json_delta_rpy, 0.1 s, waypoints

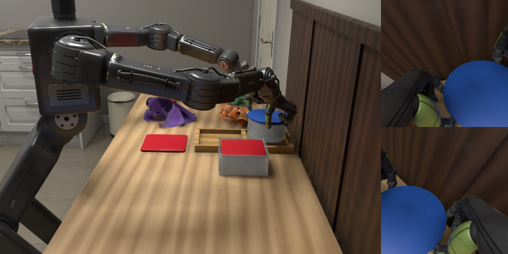R 688 -66 104, 0 26 -97, 100 5 1, 32, tips 15 15 124, 15 80 126, 6 43 75, -10 40 67, -21 39 59. L 681 74 109, 3 -25 -97, -100 -6 -1, 32, tips 14 -14 125, 15 -79 125, 6 -44 75, -10 -40 66, -22 -39 60. Base. Camera 82 -1215 591, 23 90 -37, 97 -25 0

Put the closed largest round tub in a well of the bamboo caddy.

{"right": {"position": {"x": -1.9, "y": 8.7, "z": 2.0}, "rotation": {"roll": 0.2, "pitch": -1.1, "yaw": 0.0}, "grip": 0.18, "thumb": {"thumb_x": 11.0, "thumb_y": 3.0, "thumb_z": 0.0}, "index": {"index_x": 1.3, "index_y": -4.1, "index_z": -0.4}, "middle": {"middle_x": 0.0, "middle_y": 0.0, "middle_z": -0.5}, "ring": {"ring_x": 0.0, "ring_y": 0.0, "ring_z": 0.2}, "little": {"little_x": 0.3, "little_y": 0.0, "little_z": -0.1}}, "left": {"position": {"x": -0.6, "y": -10.2, "z": 0.0}, "rotation": {"roll": -0.9, "pitch": -1.3, "yaw": 0.5}, "grip": 0.18, "thumb": {"thumb_x": 13.0, "thumb_y": -6.0, "thumb_z": -1.0}, "index": {"index_x": 1.5, "index_y": 4.7, "index_z": -0.8}, "middle": {"middle_x": 0.0, "middle_y": 0.0, "middle_z": -0.5}, "ring": {"ring_x": 0.1, "ring_y": 0.0, "ring_z": -0.9}, "little": {"little_x": 0.3, "little_y": 0.0, "little_z": 0.3}}, "base": {"forward": 0.4, "left": 0.0, "turn_left": 0.0}}
